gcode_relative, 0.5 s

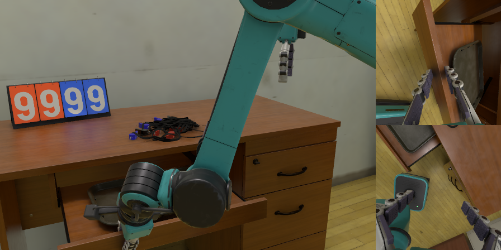R 386 -346 318, 0 0 -100, 0 -100 0, 116. L 655 131 23, 46 -45 -76, 54 -54 65, 33. Camera 268 720 481, 36 -89 -28, -93 -37 -1

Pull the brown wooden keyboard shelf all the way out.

T1 G91 G1 X22.5 Y18.0 Z-25.9 A-0.4 B-1.2 C-5.1 S56.4
T2 G91 G1 X-0.9 Y2.7 Z3.5 A0.2 B0.0 C0.1 S58.6
